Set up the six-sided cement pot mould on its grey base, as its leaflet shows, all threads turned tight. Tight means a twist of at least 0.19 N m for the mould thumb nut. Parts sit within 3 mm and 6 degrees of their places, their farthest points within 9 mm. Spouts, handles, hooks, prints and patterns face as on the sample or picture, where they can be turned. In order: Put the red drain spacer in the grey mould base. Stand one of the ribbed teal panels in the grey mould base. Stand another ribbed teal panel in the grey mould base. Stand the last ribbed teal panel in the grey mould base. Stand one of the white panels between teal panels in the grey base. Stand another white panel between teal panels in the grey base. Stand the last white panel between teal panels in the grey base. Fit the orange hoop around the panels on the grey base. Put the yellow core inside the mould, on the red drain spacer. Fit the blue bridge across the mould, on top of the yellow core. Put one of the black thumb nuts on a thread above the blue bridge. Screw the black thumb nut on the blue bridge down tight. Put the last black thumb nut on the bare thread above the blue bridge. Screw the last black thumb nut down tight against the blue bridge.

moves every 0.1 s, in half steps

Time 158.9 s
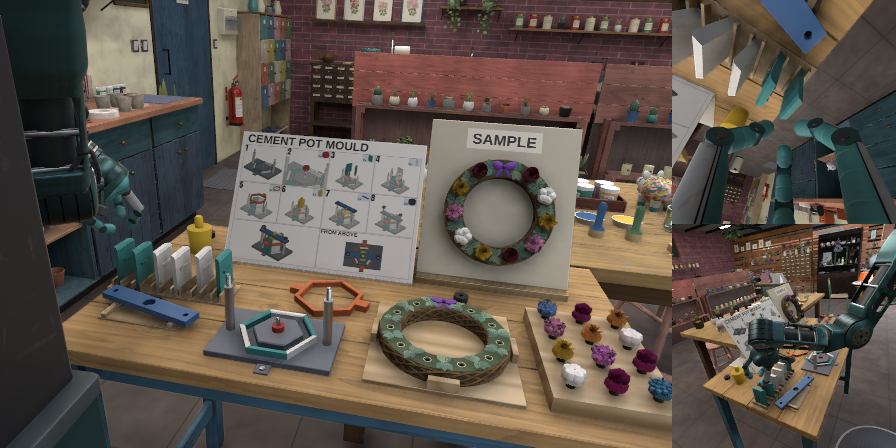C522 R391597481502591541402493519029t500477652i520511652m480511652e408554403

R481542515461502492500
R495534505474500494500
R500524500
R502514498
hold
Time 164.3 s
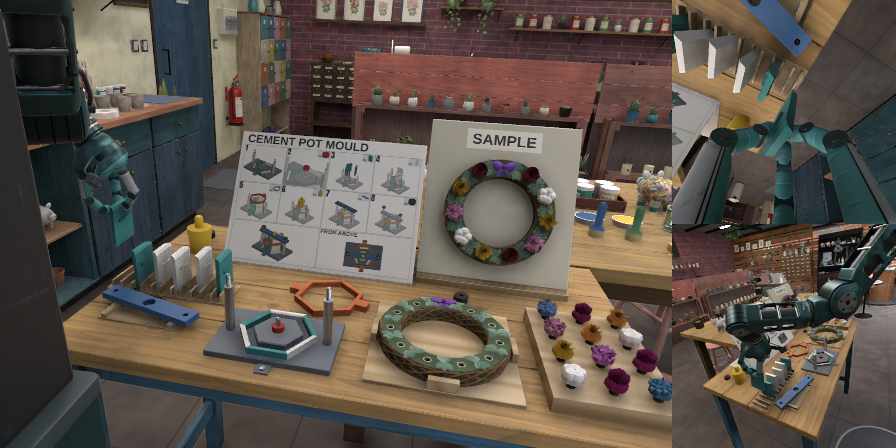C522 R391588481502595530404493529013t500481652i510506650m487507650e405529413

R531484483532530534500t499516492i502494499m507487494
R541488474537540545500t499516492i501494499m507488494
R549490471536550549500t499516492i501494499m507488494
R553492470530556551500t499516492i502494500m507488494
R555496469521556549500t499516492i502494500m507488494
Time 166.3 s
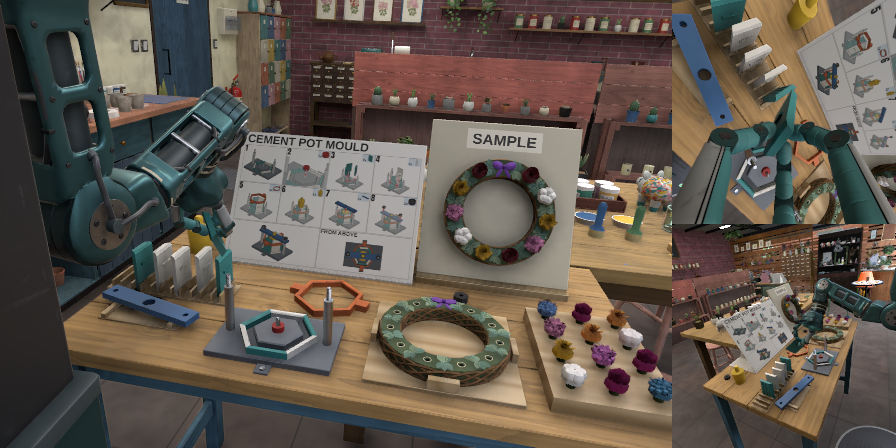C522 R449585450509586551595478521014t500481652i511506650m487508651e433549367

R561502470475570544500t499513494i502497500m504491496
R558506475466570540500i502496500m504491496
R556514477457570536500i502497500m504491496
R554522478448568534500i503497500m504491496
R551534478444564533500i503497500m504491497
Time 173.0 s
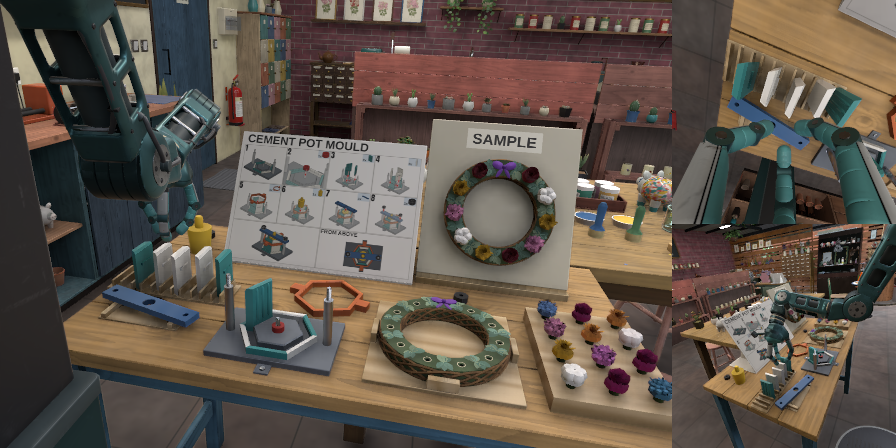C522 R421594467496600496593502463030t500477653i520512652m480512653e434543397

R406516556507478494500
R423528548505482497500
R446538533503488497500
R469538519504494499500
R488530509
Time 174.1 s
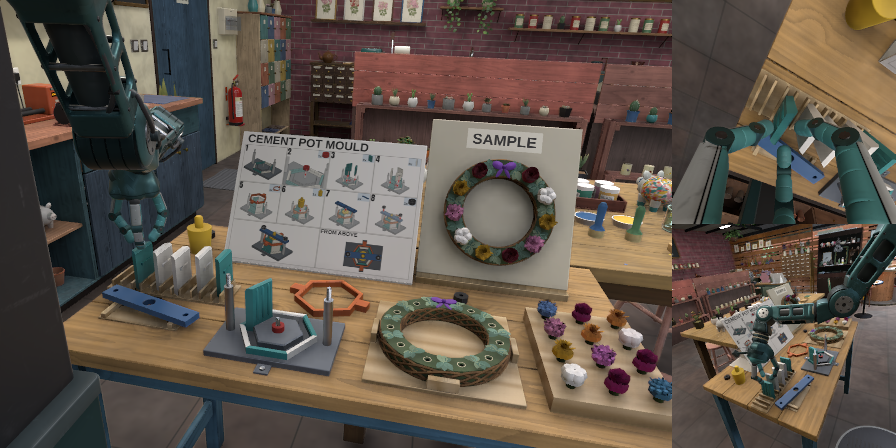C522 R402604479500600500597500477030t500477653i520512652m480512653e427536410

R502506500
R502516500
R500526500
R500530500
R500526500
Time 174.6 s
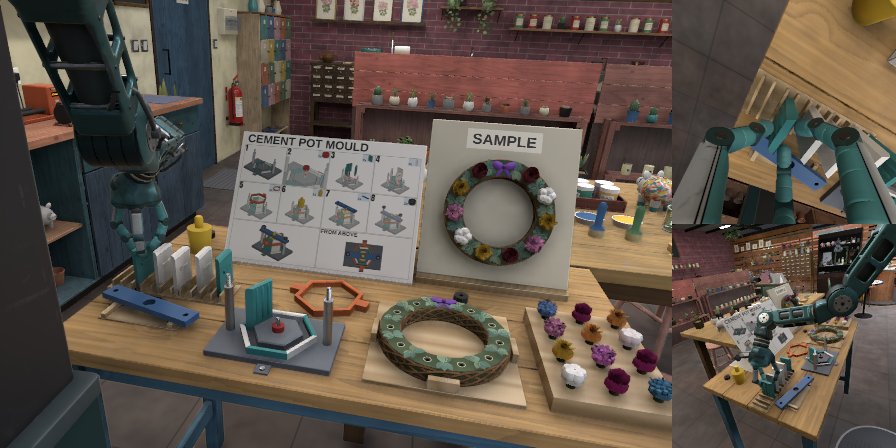C522 R403609478500600500597500477030t500477653i520512652m480512653e427536411

R500520500
R500510500
hold
hold
Rt500505500i496498500m505497500
hold
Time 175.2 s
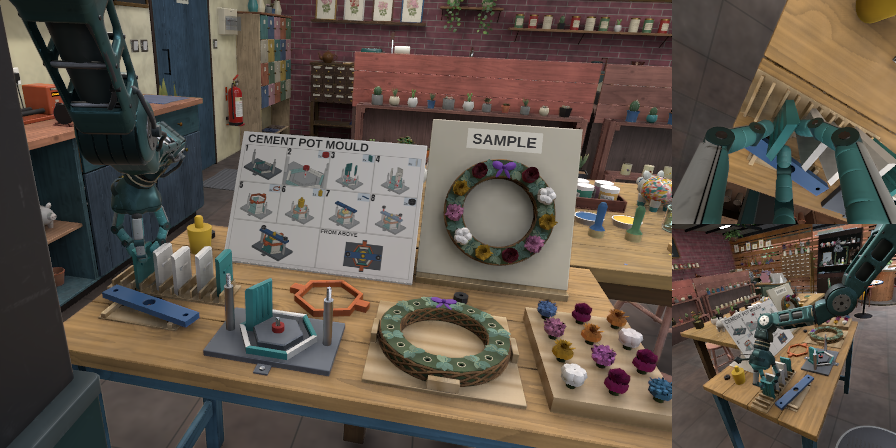C522 R403611478500600500597500477028t500478653i519511652m480511653e427535411

Rt500505500i496498500m505497500
Rt500501500i496498500m501500500
Rt500500499i496497500
Ri495497499
Rt500504498i497498498m504498498
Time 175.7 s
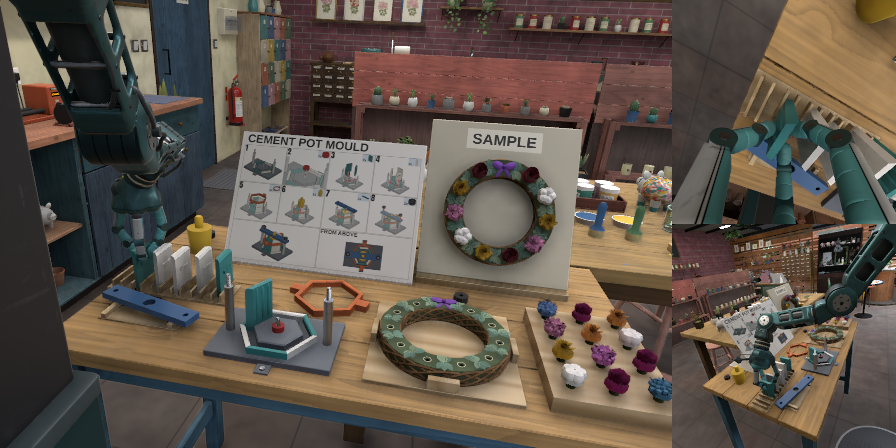C522 R403611478500600500597500477022t500480653i515509653m483510653e427535411

Rt500510497i493496496m510494495
Rt500514495i488493493m516491492
Rt500515493i486492492m516490491
R500492500t500515493m513492493
R500478500i490493494m510493494
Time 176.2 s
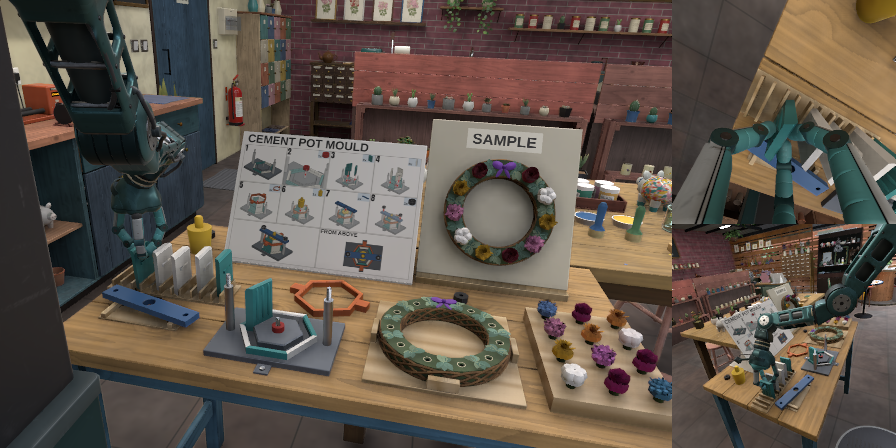C522 R403611478500600500597500477013t500480653i511506650m489506651e427535411

R500456500i491494494m510493494
R502432500i491494495m509493494
R503412497500502500500i492493495m509492494
R507404494500504500500i492493495m509492495
R519404483498512500500i492493495m508492495
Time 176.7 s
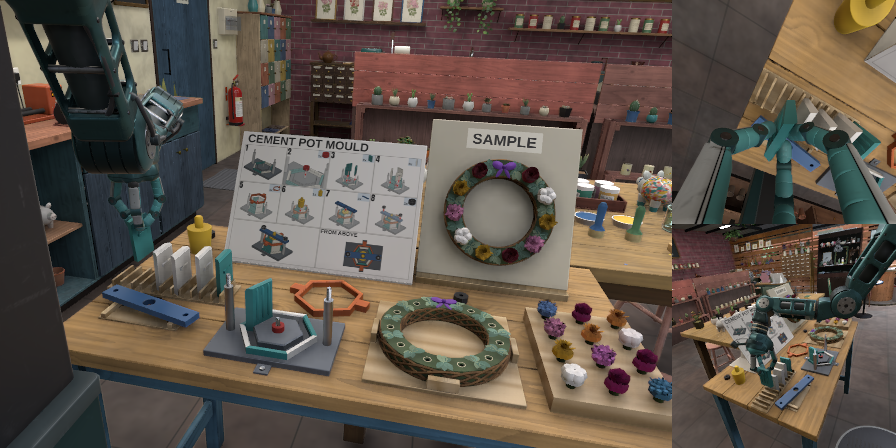C522 R403593478500600501597500476013t500480653i511506650m489506651e427537408

R535406472498522500500i492492495m508492495
R557422454500534500500i493492495m508491494
R580446437502548500500i493492495m508491494
R593470422500558500500i493492495m508491494
R600488416500562500500t500516492i493491495m507490494
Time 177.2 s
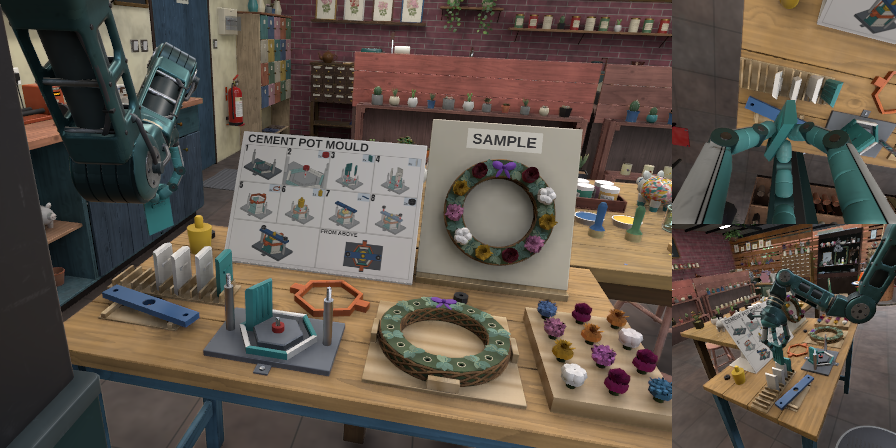C522 R419575465500600502584501445013t500480653i511506651m489506651e433544394

R604498413500564500500i494491495m507490494
R606502413502566500500i494491495m507490495
R606502415502566500500i494491495m506490495
R606502415500566500500i494491495m506490495
R606504415500566500500i495491495m506490495
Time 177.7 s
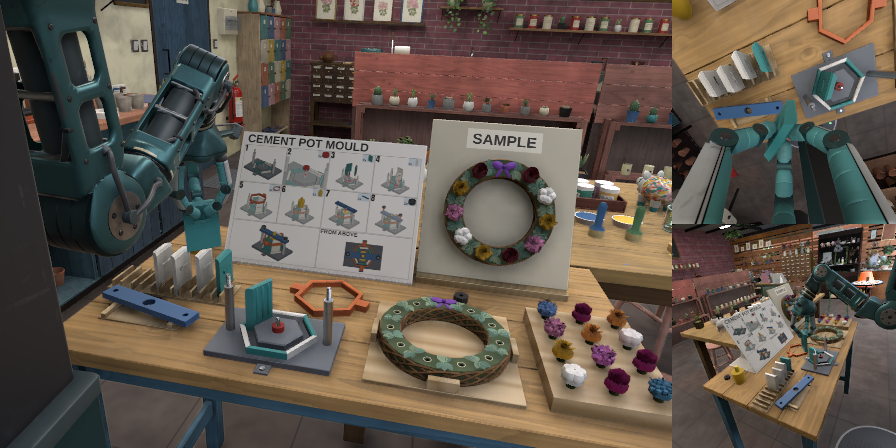C522 R446575443500600503540503408013t500480653i511506650m489506651e434549370

R604506415502564500500i495491495m506490495
R597518421502560500500t500517492i495490496m506490495
R588534427500556500500i495490496m505490495
R573554441500546500500i496490496m505489495
R556570457500534500500i496490496m505489496
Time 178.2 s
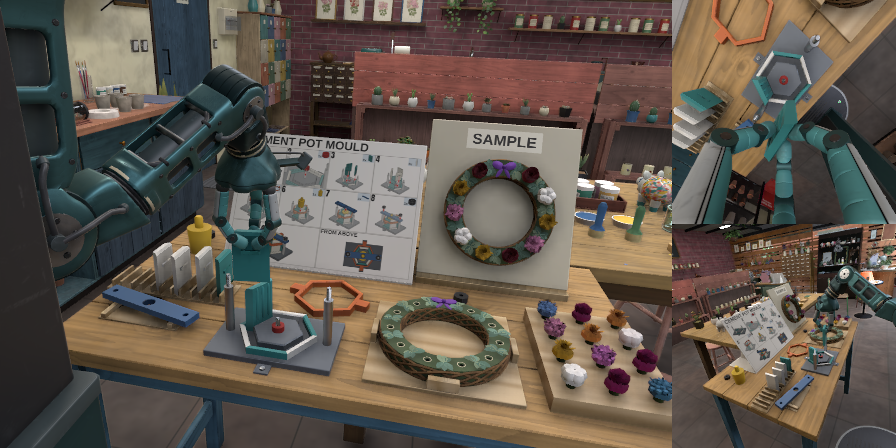C522 R469581423500600505490505401013t500480653i511506651m489507651e426549358

R537582471500522498500i496490496m505489496
R521584483500512498500i496490496m504489496
R510578492i496490496m504489495
R503566497500502498500i497490496m504489495
R500552500i497490496m504489495
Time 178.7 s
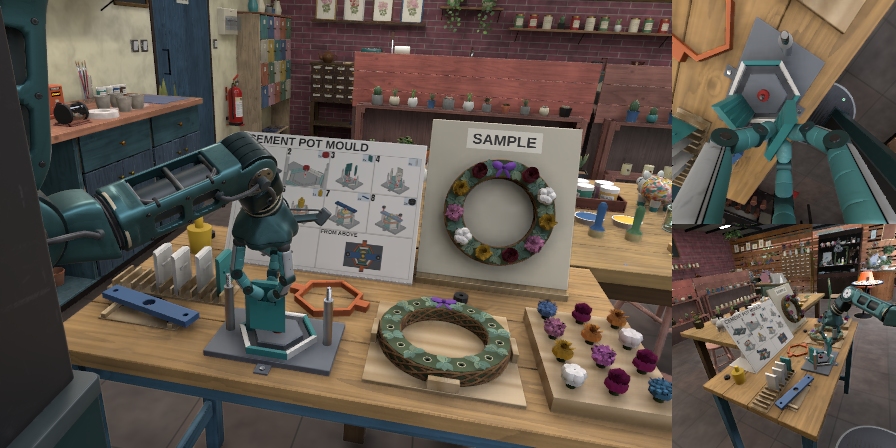C522 R475600419500600505479505402013t500481653i511506651m489507651e422548355

R500534500t500517491i497490496m504489495
R500518500i497490496m504489496
Ri497490496m504489496
Ri497490496m504489496
Ri497490497m504489496
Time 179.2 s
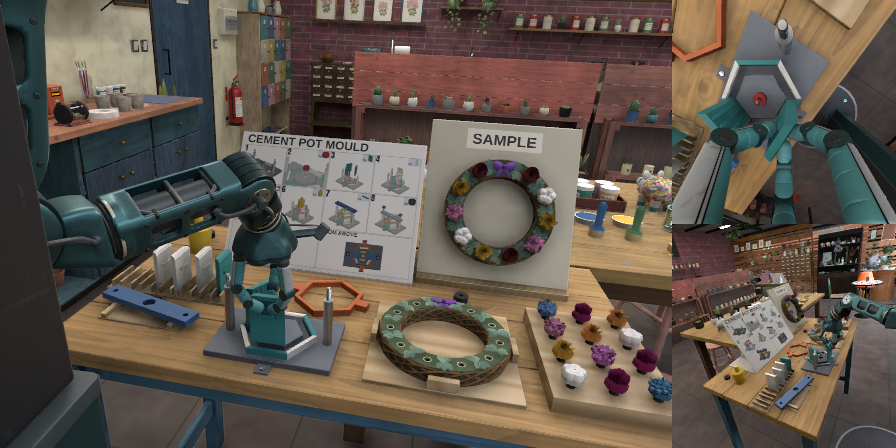C522 R475605419501600505479505402014t500481652i511506650m488507651e421548355

Ri497490497m504489496
Ri497490496m504489496
Ri496490496m504489496
Ri496490496m504489496
Rt500518491i497490496m504489496
R502500500i497490496m504489496
R504502499500502502500i497490496m504489496
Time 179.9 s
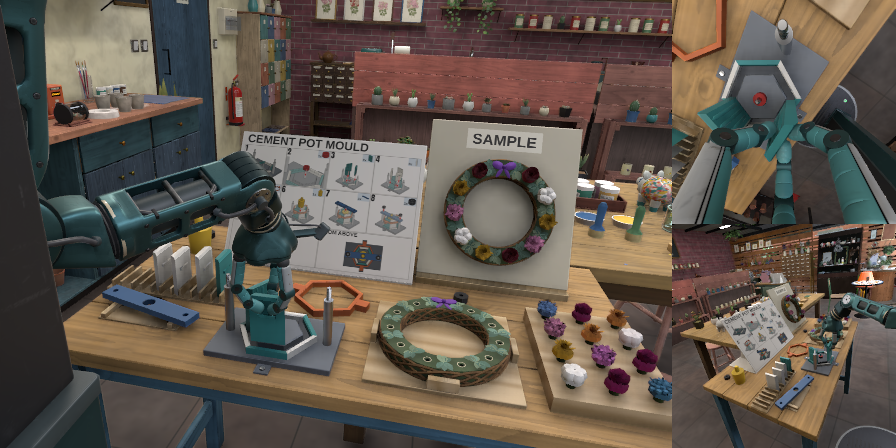C522 R475605419501600505479505402014t500481652i511506650m488507651e421548355

R504506499i497490496m504489496
R502508500i497490496m504489496
R500508500i497490496m504489496
R500508500i497490496m504489496
R498510500i497490496m504489496
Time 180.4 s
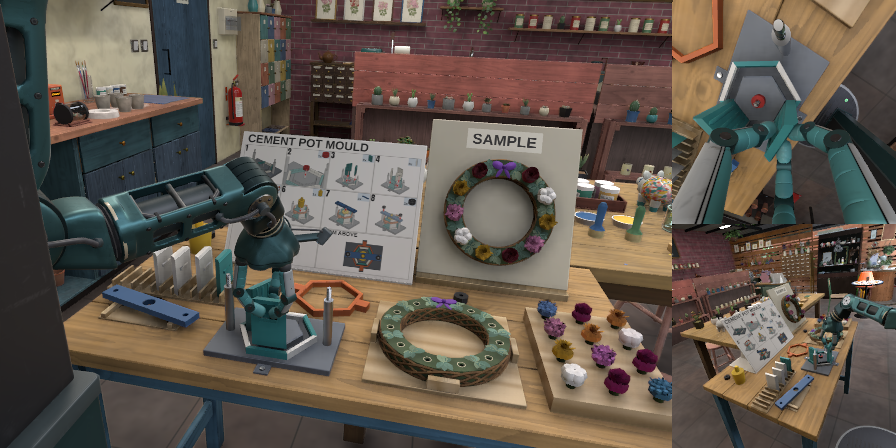C522 R475607419500600505478505403014t500481652i511506650m488507651e422548355

R500510500i497490496m504489496
R500510500i497490496m504489496
R500508500i497490497m504489496
R500508500i497490497m504489496
R500510500i497490497m504489496
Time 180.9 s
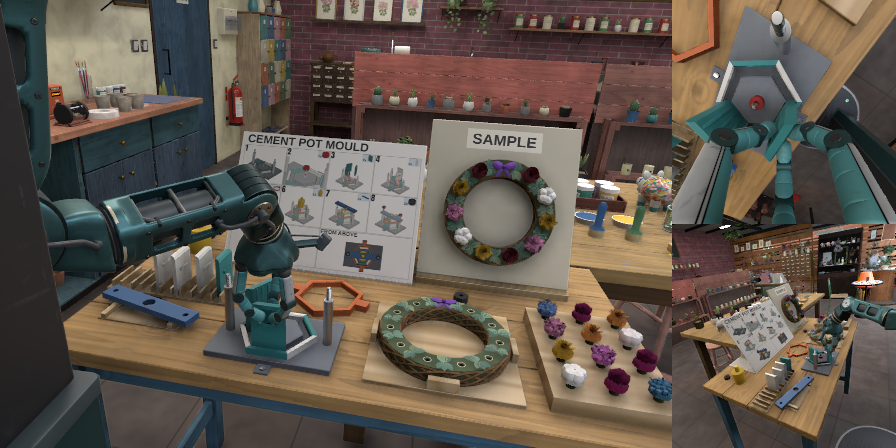C522 R475609419500600505478505403014t500481652i511506650m488507651e422548355

R500508500i497490496m504489496
Ri497490496m504489496
Ri497490496m504489496
Ri497490496m504489496
Ri497490496m504489496
R500500500i497490496m504489496
Ri497490497m504489496
Ri497490497m504489496
Ri497490497m504489496
R500500500i497490496m504489496
Ri497490496m504489496
Ri497490496m504489496
Ri497490496m504489496
Rt500513495i497494498m504494498
R500502500t500504498i499498499m501498499
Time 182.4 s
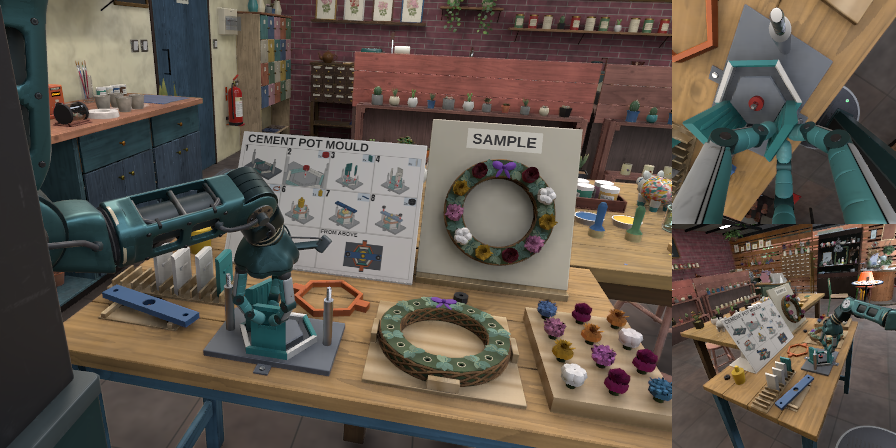C522 R475610419500600505478505403014t500481652i511506650m488507651e422548356

Rt500499500i501500500m499500500
Rt500499500i501501500m499501500
Rt500499499i502501500m498501500
Rt500499499i503502500m497502500
Rt500498499i504502500m496502500
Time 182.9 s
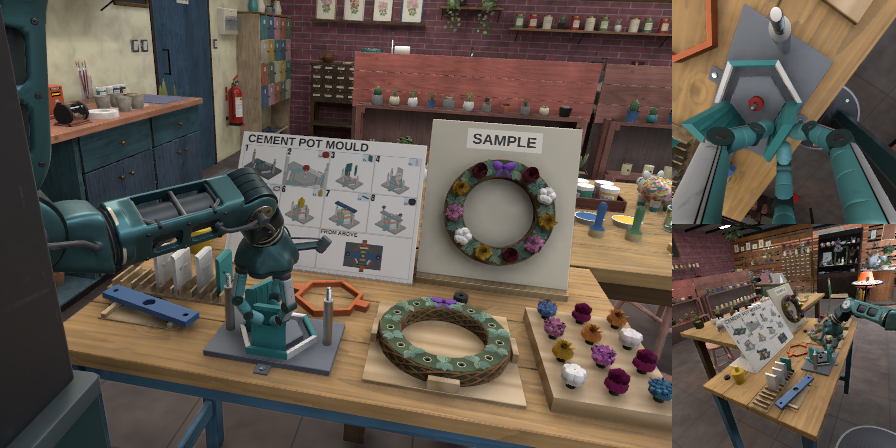C522 R475610419500600505478505403019t500477652i513507650m487508651e422548356

Rt500498500
hold
Rt500501500i503502501m497502501
Rt500501500i504502501m497502501
Ri504502501m497502501
R500498500i503501501m498501501
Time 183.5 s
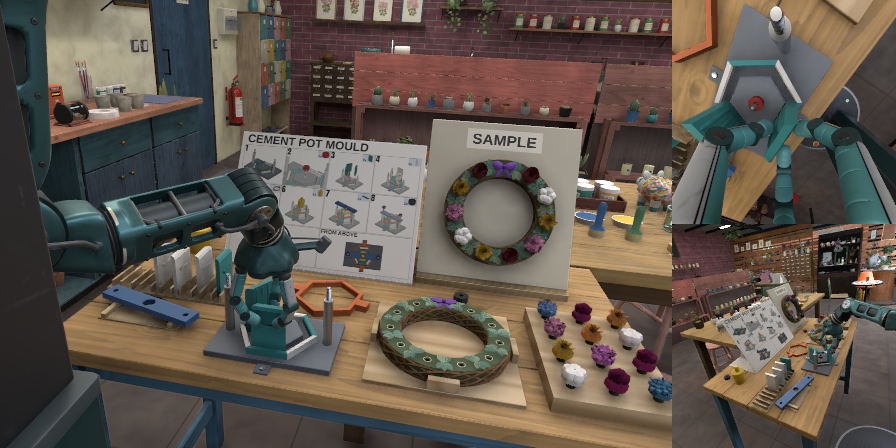C522 R475610419500600505478505403028t500477652i519511651m481511652e422548356

hold
R500496500m499501501
R500486500i501500501
R498468502
R491440514498496500500
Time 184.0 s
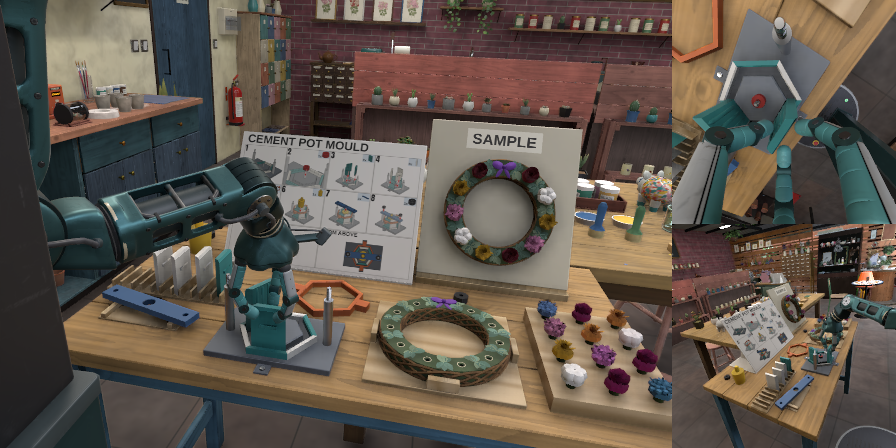C522 R475606419500600505478505403030t500477652i521512653m480512653e422548355

R481424533496492501500
R462436568492482502500
R446462598490474502500
R436482617488468503500
R431494622489466505500
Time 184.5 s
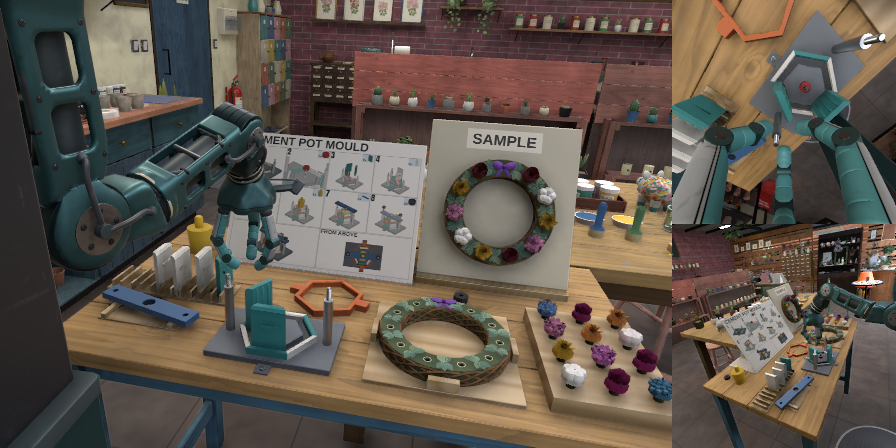C522 R463594441499600497499497400030t500477652i521512653m480512653e432549365

R431500622489466505500
R432504620491468506500
R439514610491470506500
R446524596493474506500
R460536570495482505500
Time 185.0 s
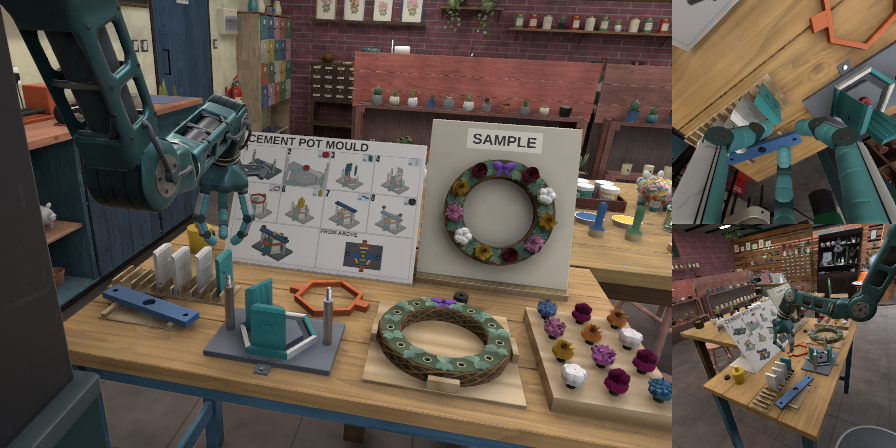C522 R446597469497599487525488404030t500477652i521512653m480512653e438544393

R477542544499488504500
R490536519500494502500
R497522505
R502510500
R502504500
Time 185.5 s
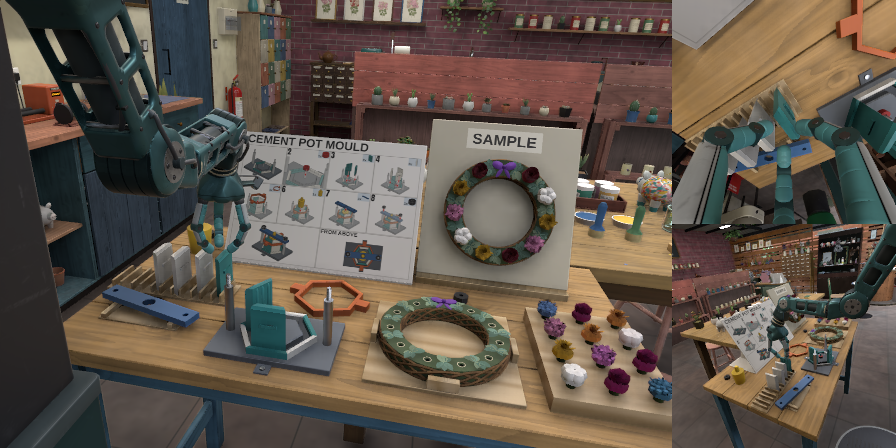C522 R444604473497599486529488405030t500477652i521512653m480512653e439542399

hold
hold
hold
R500502500
R500508500
R498514500
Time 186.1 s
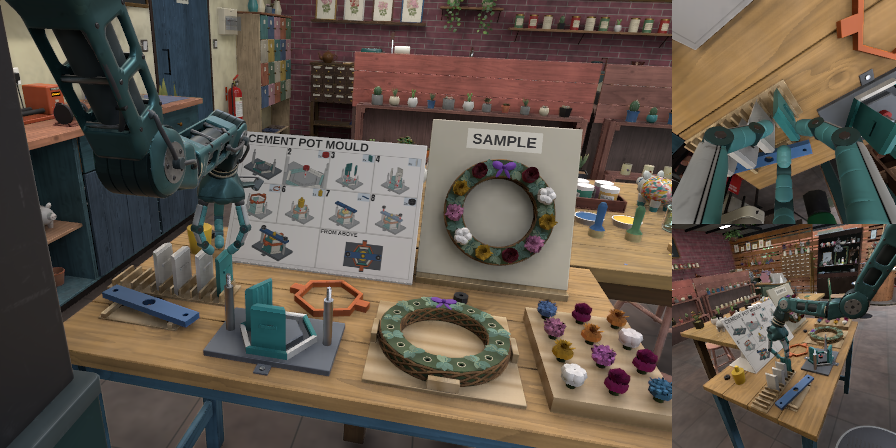C522 R444605473497599486529488405030t500477652i521512653m480512653e439542399

R498524500
R498532500500498500500
R500530500
R500520500
hold
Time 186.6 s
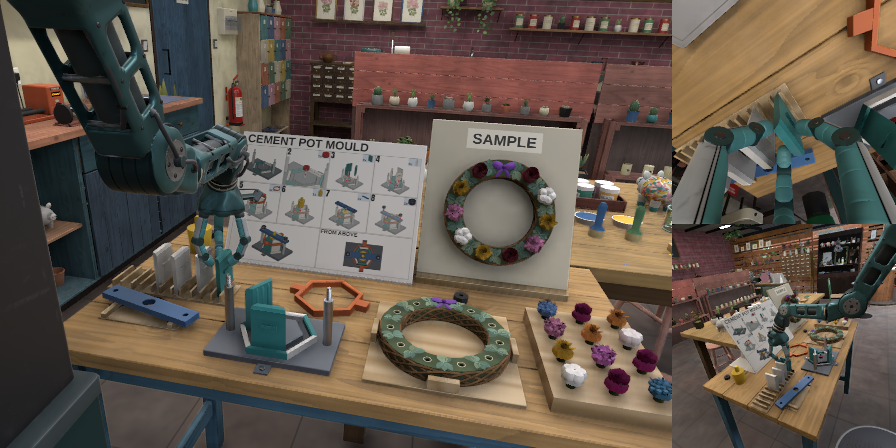C522 R444611473497599486529488405030t500477652i521512653m480512653e439541400

R500502500
hold
hold
Rt500504500i495497500m505497500
hold
Rt500504500i495497500m505497500
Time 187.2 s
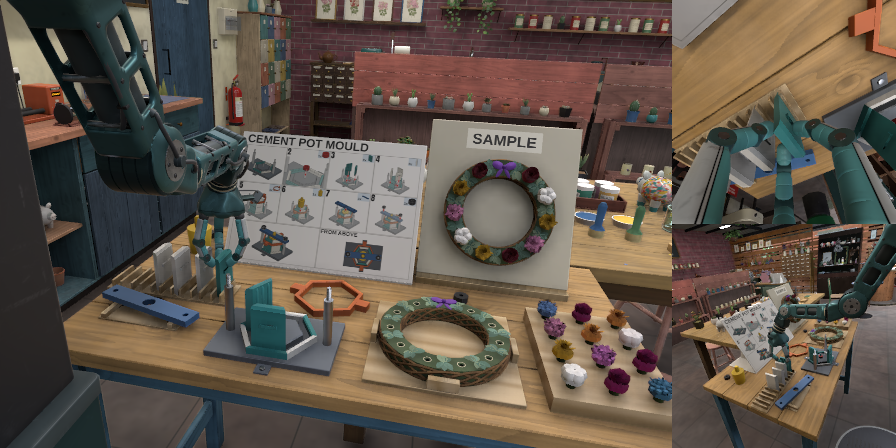C522 R444611473497599486529488405023t500480652i517510653m483510653e439541400

Rt500504501i495497500m505497500
Rt500505500i499500499m501500499
Rt500503498i494497497m505497497
Rt500507495i488493493m511494493
Rt500510494i481489490m516491491
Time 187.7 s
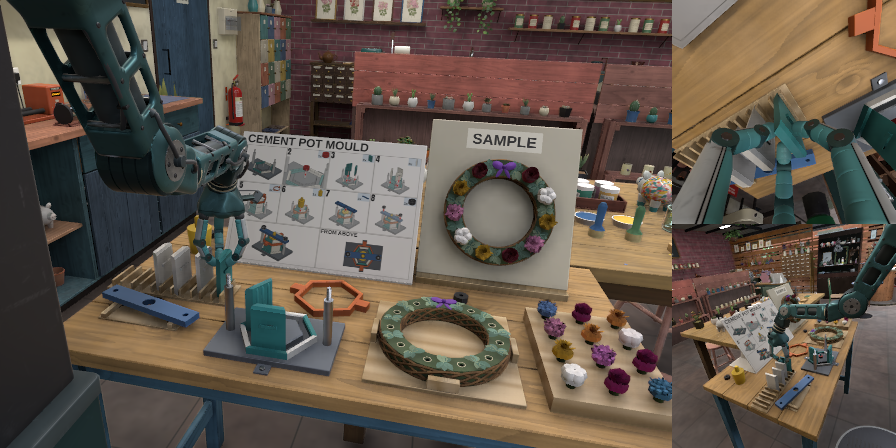C522 R444611473497599486529488405016t500484651i516510653m488507651e439541400

R500494500t500511495i481489489
R500480500m508496497
R500458500i482489490m506497498
R500436500t500508496i482489490m506498498
R505418495i482489490m506498497
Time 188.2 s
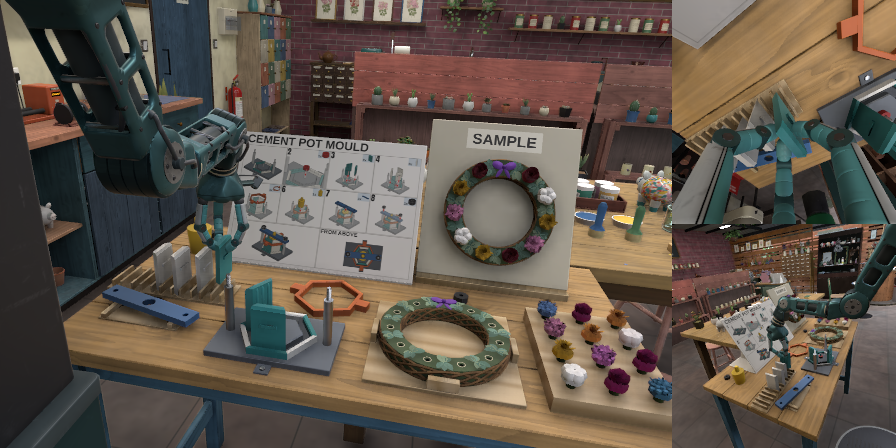C522 R444601473497599487529488405012t500485651i516510653m492505650e439542399

R512410489500496500500i482488490m506498497
R528412477500490500500i482488490m506498497
R545420461500484498500t501508496i482488489m506499497
R562438445500478498500t501508496i482487489m506499497
R577460432499472496500t501508496i482487489m506499497
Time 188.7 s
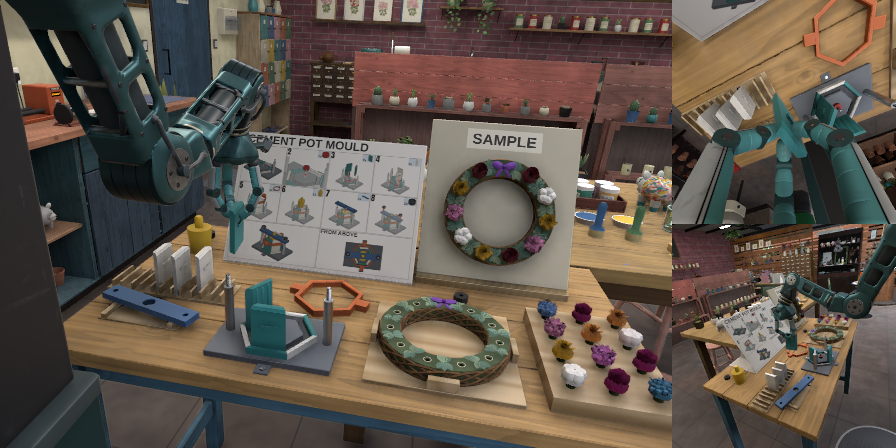C522 R455581463500599488541489410012t500485651i517510653m492505650e442543396

R587480423499468496500t501508496i482487489m506500498
R592494418497466497500t501508496i482487489m506500498
R591506420497466497500t501508496i482486489m506500498
R586518425497468497500t501508496i482486489m506501498
R573534434499472496500t501508496i482486488m506501498
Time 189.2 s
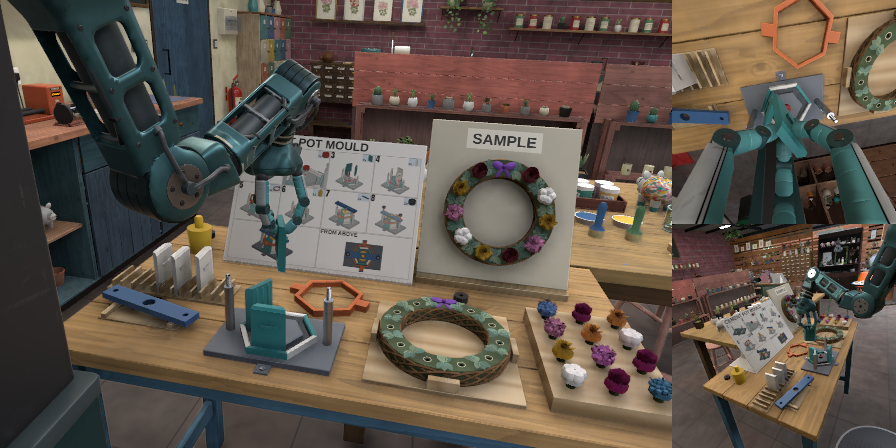C522 R478582443507599488565487425012t500485651i516509653m491505650e448545388

R562550445499478496500t501508496i482486488m505501498
R544564459497484497500t501508496i482486488m505502499
R529572475497488497500t501508496i482486488m505502499
R515572486t501508496i482485488m505502499
R507562494t501508496i482485488m504502499
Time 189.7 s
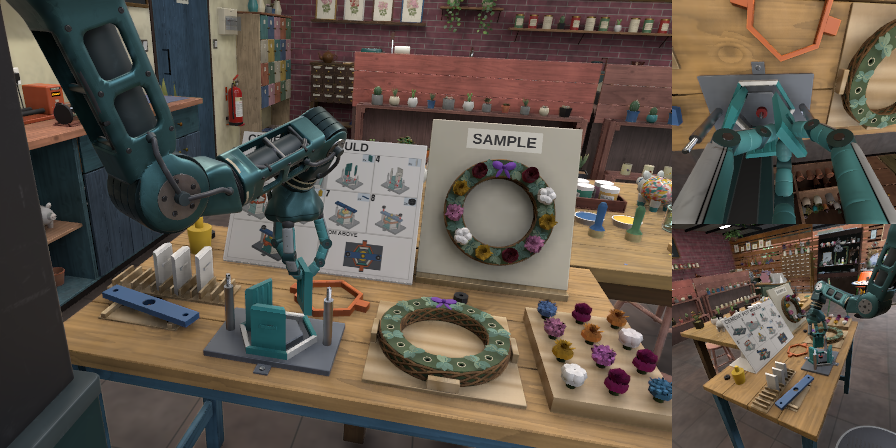C522 R487599435510599488573485433012t500485651i516509653m491505650e449546383

R503546497t501508496i482485488m504503499
R502530500t501508496i482485488m504503499
R500516500500498500500t501508496i482485488m504503499
Rt501508496i482485487m504503499
Rt501508496i482484487m505503499
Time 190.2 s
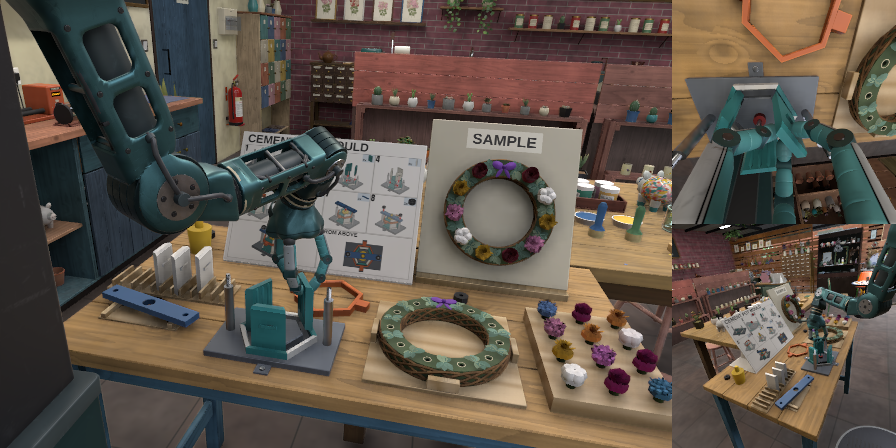C522 R487605435510599488574484434012t500485651i516509652m491505650e449546383

Rt501508496i482484487m505503499
Rt501508496i482484487m505503499
Rt501508496i482484487m505503499
Rt501508496i482484487m505503499
Rt501508496i482484487m505503499
Rt501508496i482484487m505503499
R498502500498502500500t501508496i482484487m505503499
R497504503496504499500t501508496i482484487m505503499
R497504505494504499500t501508496i482484487m505503499
R499506504t501508496i482484487m505503499
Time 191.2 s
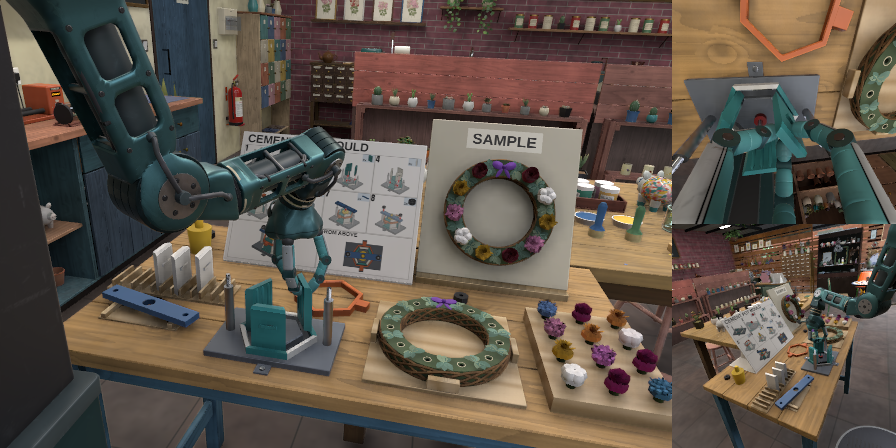C522 R487605435510598485572482433012t500485651i516509652m491505650e449545383

R500510502t501508496i482484487m505503499
R500510500t501508496i482484487m505503499
R500510500t501508496i482484487m505503499
R500510500t501508496i482484487m505503499
R500510500t501508496i482484487m505503499
